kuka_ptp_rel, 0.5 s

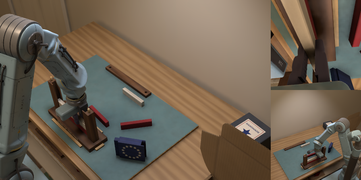R joints -10 20 13 134 -18 32 113, 387 129 77, 0 0 -100, 100 0 0, 12. Torso joints 488. Camera -36 -721 1026, 46 58 -67, 75 -66 -6

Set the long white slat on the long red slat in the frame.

PTP_REL {A1 0.25, A2 -0.77, A3 0.30, A4 -0.37, A5 0.10, A6 1.27, A7 -0.72}
GRIP(22.7)
